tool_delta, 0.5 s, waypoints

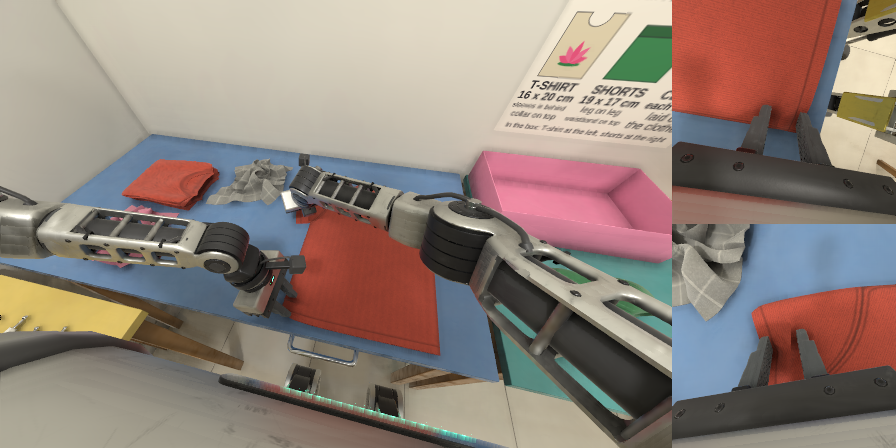R -95 480 446, -19 84 51, 94 0 35, 31. L -103 481 163, 30 95 -7, -21 0 -98, 31. Base. Head 12 52. Camera 1278, 0 79 62, 100 0 0

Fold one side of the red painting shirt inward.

R499508502499500500489 L499492502500500500488 B500500500
